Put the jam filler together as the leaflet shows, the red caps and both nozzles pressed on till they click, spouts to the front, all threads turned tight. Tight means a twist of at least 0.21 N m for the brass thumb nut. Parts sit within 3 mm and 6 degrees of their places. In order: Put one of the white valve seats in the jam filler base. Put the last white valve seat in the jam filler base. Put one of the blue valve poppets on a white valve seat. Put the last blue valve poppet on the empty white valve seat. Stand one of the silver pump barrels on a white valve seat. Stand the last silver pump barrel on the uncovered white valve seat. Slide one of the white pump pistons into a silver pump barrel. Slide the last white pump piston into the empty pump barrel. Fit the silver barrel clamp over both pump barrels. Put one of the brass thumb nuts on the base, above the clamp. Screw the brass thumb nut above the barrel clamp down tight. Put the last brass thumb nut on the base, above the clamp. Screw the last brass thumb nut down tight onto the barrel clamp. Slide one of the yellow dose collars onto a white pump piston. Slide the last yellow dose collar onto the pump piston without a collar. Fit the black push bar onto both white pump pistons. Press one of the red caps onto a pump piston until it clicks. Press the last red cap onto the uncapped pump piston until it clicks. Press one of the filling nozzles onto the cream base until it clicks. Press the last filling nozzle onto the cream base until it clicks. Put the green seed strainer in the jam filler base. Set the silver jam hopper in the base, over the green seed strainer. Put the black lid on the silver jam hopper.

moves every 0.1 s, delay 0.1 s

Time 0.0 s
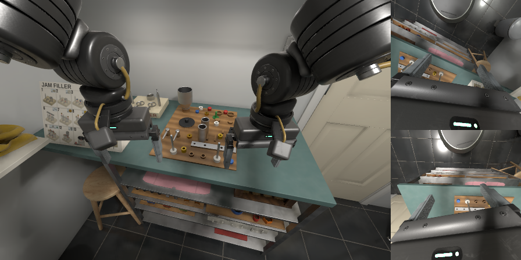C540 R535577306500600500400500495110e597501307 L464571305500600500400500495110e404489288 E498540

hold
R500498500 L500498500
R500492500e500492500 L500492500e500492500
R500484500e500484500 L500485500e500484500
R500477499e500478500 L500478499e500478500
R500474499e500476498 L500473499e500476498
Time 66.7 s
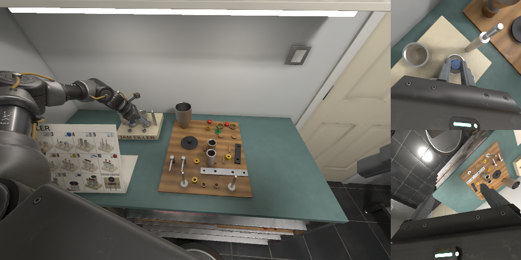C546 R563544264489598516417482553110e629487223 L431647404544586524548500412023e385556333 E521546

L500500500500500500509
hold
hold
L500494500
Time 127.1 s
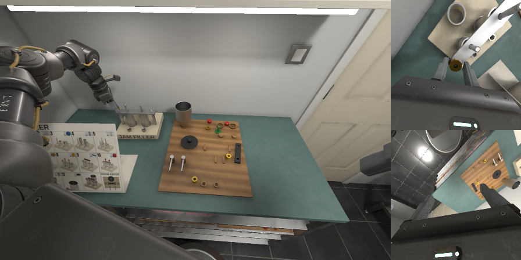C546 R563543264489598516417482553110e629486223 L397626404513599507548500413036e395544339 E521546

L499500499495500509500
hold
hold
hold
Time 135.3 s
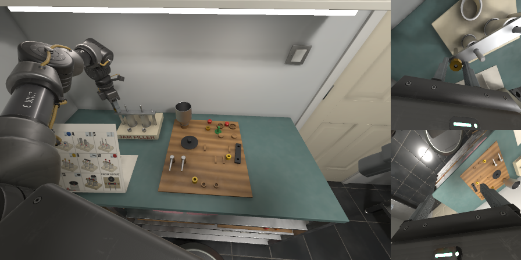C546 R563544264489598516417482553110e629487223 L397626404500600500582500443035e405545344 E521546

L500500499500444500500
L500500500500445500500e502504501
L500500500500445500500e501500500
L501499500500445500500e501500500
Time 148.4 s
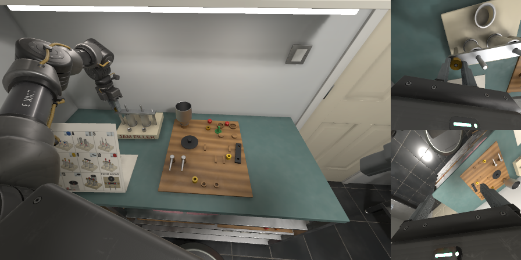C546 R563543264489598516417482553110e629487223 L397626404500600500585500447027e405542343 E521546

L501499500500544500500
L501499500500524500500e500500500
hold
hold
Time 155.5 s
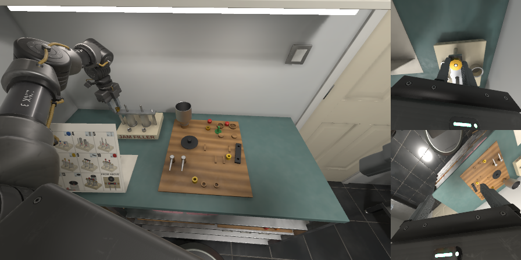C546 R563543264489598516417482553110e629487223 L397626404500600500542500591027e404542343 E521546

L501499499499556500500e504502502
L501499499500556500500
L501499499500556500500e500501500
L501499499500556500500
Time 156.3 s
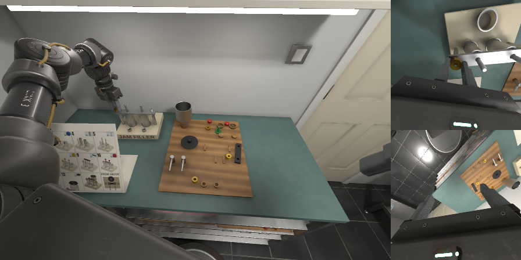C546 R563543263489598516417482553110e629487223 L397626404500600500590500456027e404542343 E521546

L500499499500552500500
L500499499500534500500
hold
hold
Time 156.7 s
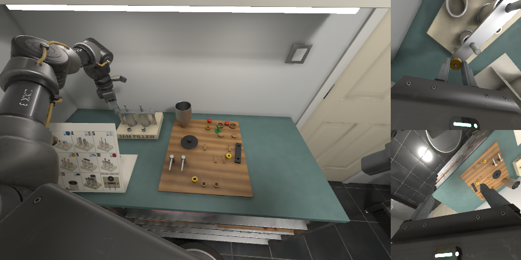C546 R563543263489598516417482553110e629486223 L397625404500600500542500409027e404541343 E521546

L501499500499500500500
hold
L500499500500500500500
L500499499500500500510
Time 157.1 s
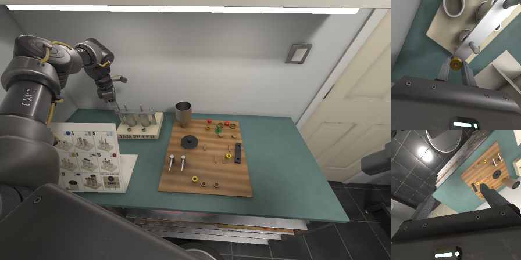C546 R563543264489598516417482553110e629486223 L397625404500600500540500408027e405541343 E521546

L500499499500500500508
hold
hold
L500500500500488500500
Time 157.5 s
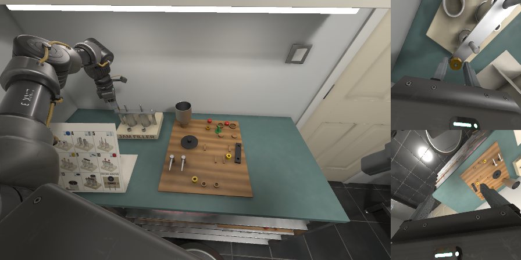C546 R563543264489598516417482553110e629486223 L397625404500600500540500408035e405541343 E521546

L500500500500467500500
L500500500500451500500
L500500500500445500500
L500500500500444500500
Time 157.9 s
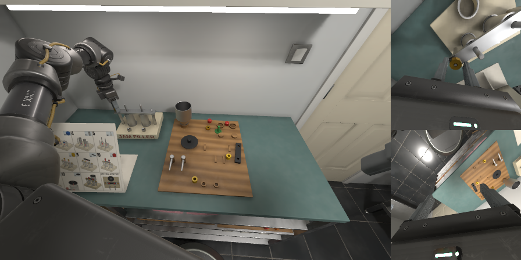C546 R563543264489598516417482553110e629486223 L397625404500600500572500431035e405543343 E521546

L500500500500444500500
L500500500500444500500e501503501
L500500499500445500500e499499499
L500499500500444500500e499496499
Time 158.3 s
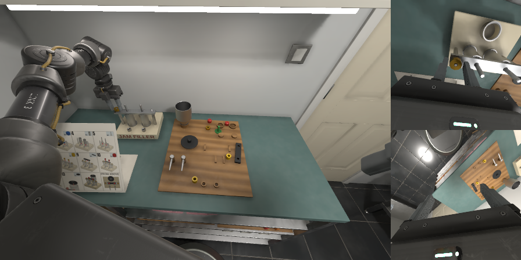C546 R563543264489598516417482553110e629486223 L397625404500600500600500503035e406546344 E521546

L500500500500444500500
L501500500500445501500e500502501
L500500499500444500500e500500499
Re500500499 L500500500500444500500e500498500
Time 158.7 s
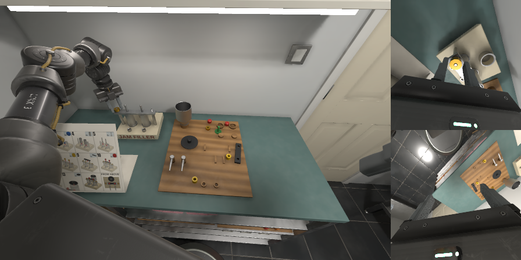C546 R563544264489598516417482553110e629487223 L397626404500600500568500573035e406546344 E521546

L500500500500444500500
L500500499500444500500e501502499
L500498500500444500500e499498500
L500500499500445500500e500499499
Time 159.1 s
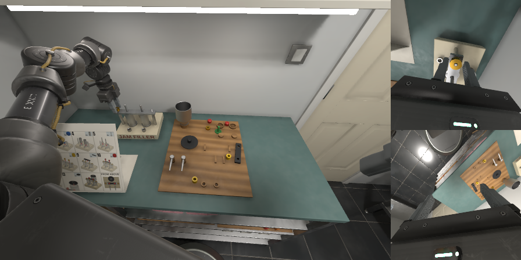C546 R563543264489598516417482553110e629487223 L397626404500600500485500599035e405546344 E521546

L500500500500444500500e502500500
L500500500500444500500e499499500
L500499500500445500500
L500499499500444500500e500499499
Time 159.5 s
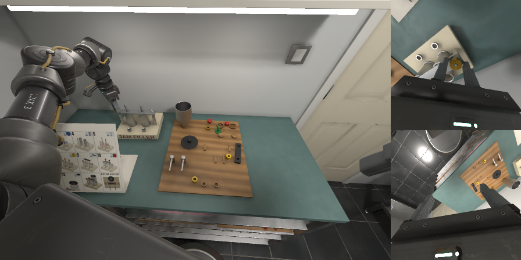C546 R563543264489598516417482553110e629487223 L397626404500600500425500567035e406546344 E521546

L500500499500444500500
L501500500500445500500e500499500
L500500500500444500500e501498500
L500500500500445500500
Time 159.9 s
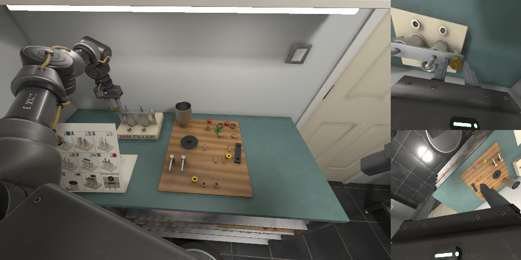C546 R563543264489598516417482553110e629486223 L397625404500600500400500494035e406546344 E521546

L500500500500444500500e501502501
L500500500500456500500
L501500500500477500500
L500500499
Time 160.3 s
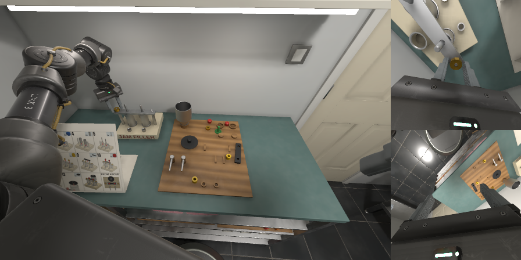C546 R563543264489598516417482553110e629487223 L397626404500600500433500426035e407547345 E521546

hold
hold
L500500500500500500482
hold
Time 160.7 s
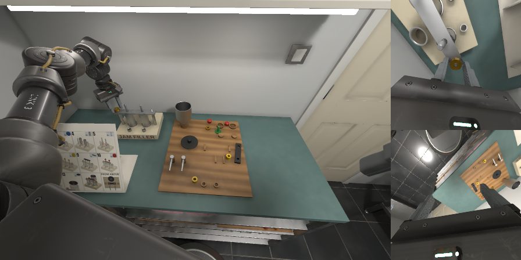C546 R563543264489598516417482553110e629487223 L397626404500600500435500424035e406547345 E521546

hold
hold
L500500500500504500500
L500500500500522500500
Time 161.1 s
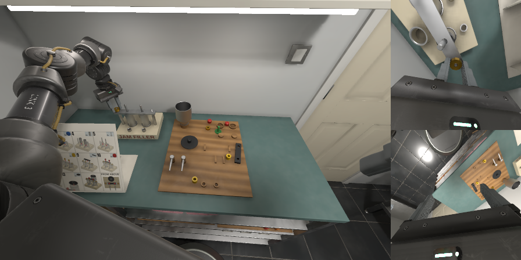C546 R563543264489598516417482553110e629487223 L397626404500600500434500425028e406547345 E521546

L500500500500542500500
L500500500500554500500
L500500500500556500500
L500500500500556500500e496488497
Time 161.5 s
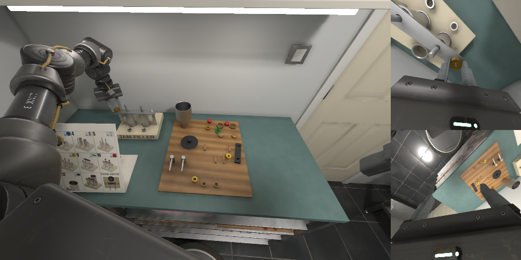C546 R563543264489598516417482553110e629487223 L397626404500600500406500465028e405545344 E521546

L500500500500555500500
L501500500500556500500e499496499
L501500500500556500500
L501499500500557500500e500501500
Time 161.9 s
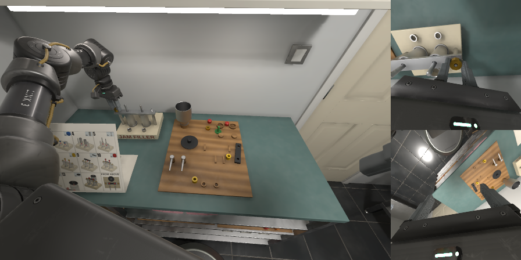C546 R563543264489598516417482553110e629487223 L397626404500600500414500551028e404542343 E521546

L501499500500556500500
L501499500500556500500e502503501
L501499500500556500500
L501499500500556500500e502503501
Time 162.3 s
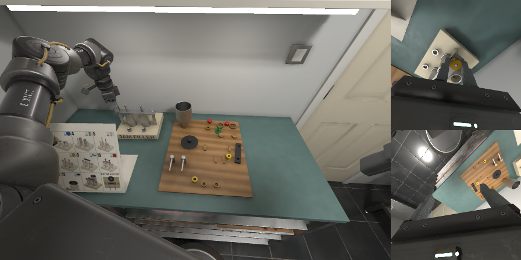C546 R563543264489598516417482553110e629486223 L397626404500600500467500594028e404542343 E521546

L501499500500556500500
L501499499500556500500e501500500
L501499499499556500500
L501499499499555500500e502500501
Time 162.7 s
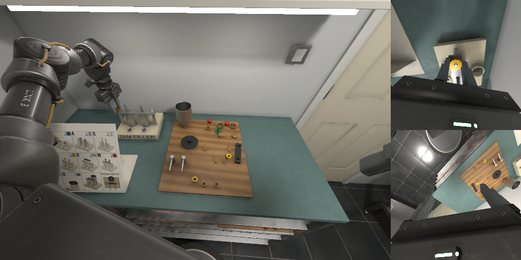C546 R563543264489598516417482553110e629487223 L397626404500600500545500589028e404542343 E521546

L501499499500555500500e502504501
L501499499500556500500
L501499499500556500500e501499500
L501499499500556500500
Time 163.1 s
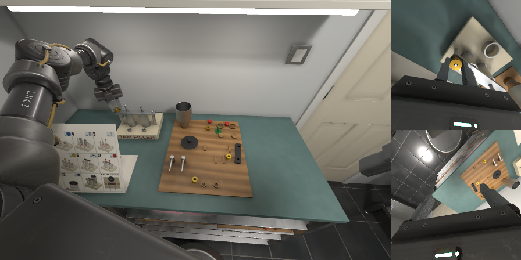C546 R563544263489598516417482553110e629487223 L397626404500600500595500530028e404543343 E521546

L501499499500555500500e501501500
L501499499500555500500
L500499499500556500500e500502500
L500499499500556500500
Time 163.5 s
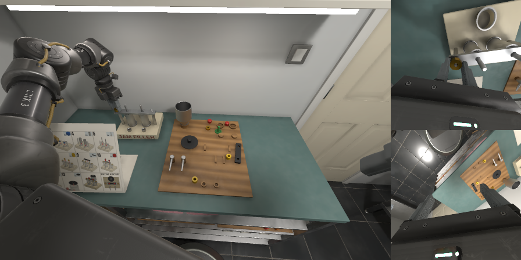C546 R563543263489598516417482553110e629486223 L397626404500600500588500453028e404541343 E521546

L500499499500553500500e503501501
L501499500500535500500
L501499500500514500500
hold
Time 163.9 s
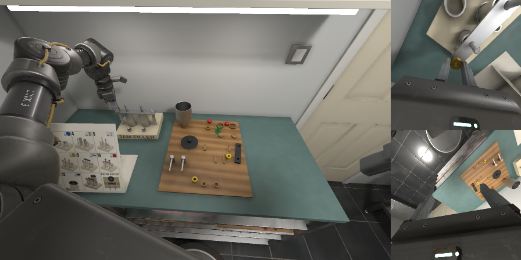C546 R563543264489598516417482553110e629486223 L397626404500600500540500408027e404542343 E521546

hold
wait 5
L501499500500501500510
L501499500500500500508
hold
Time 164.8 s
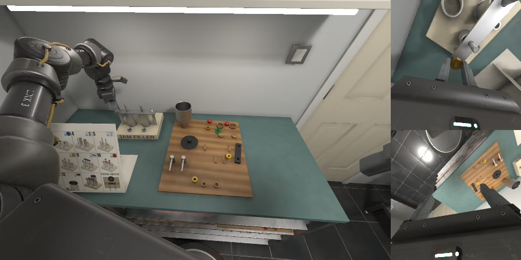C546 R563543264489598516417482553110e629487223 L397626404500600500537500407027e405542343 E521546

hold
hold
hold
L500494499
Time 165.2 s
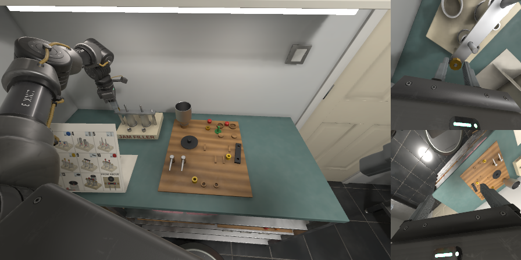C546 R563543264489598516417482553110e629487223 L397626404500600500537500407035e404542343 E521546

L500485499
L503477495
L509473486500500499500
L517476474500499498500
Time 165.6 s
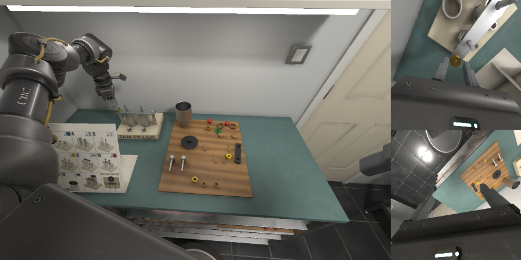C546 R563543264489598516417482553110e629487223 L398621403500600500537500407035e404538342 E521546

L527484463501498496500
L535492458502497495500
L541494460502496495500
L547495466502496495504
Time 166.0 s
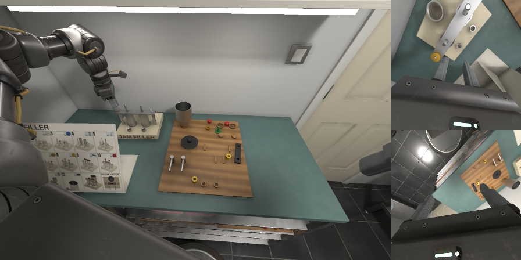C546 R563543264489598516417482553110e629487223 L408613391504600502539500408035e388533332 E521546

L553497474502496494500
L557499483502495493500
L559501493502495493500
L560503502502495493500e520498515
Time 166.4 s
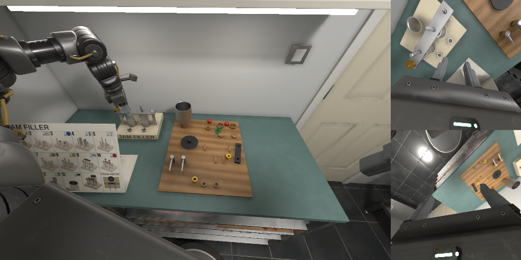C546 R563543264489598516417482553110e629487223 L428612380511599507545501411039e383534328 E521546

L558505511502495493500e527498519
L557506518503495493500e530500520
L556506523503496493500
L554506526503496494500
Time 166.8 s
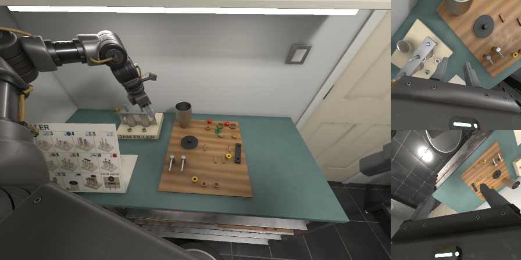C546 R563543264489598516417482553110e629487223 L452613383519597512551500414039e393534336 E521546

L553506528504496494500
L554506529504495494500
L554506528504495494500
L554506526504495494500
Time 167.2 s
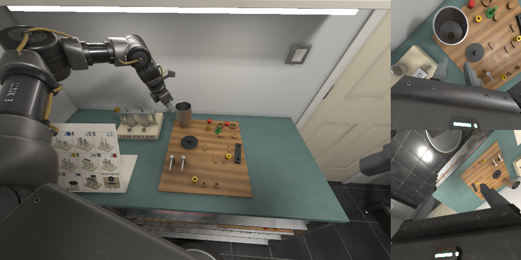C546 R563543264490598516417482553110e629487223 L473615394526595517556500417039e409536344 E521546

L554506524504496494500
L556506521505496494500
L557507515505495495500
L556513508505495495500
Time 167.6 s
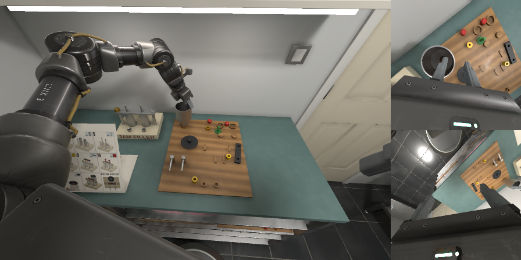C546 R563543264489598516417482553110e629486223 L495618404532592524561499421039e426540349 E521546

L552523500505496495500e536518505
L540536495504496496500
L527548494503497497500
L515554496
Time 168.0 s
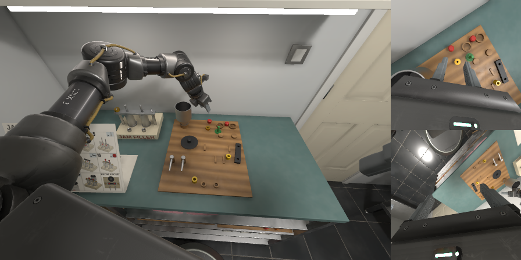C546 R563544264489598516417482553110e628487223 L516626405536588532566500425039e440547352 E521546

L506552498
L501544499500500499500
L499533499
L499520500
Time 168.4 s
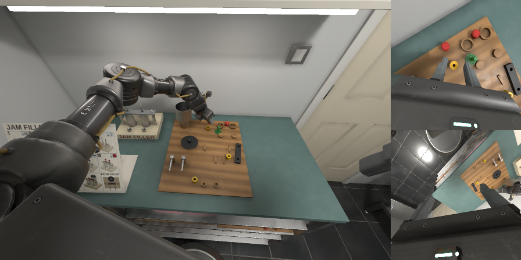C546 R563544263489598516417482553110e629487223 L520648404537587533567500426039e446563351 E521546

L500509500
L500502500
hold
hold
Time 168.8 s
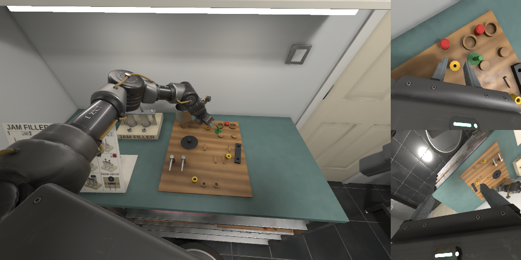C546 R563544264489598516417482553110e629487223 L520651404537587533567500425039e446564351 E521546

hold
hold
hold
L499500500
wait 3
L500508498
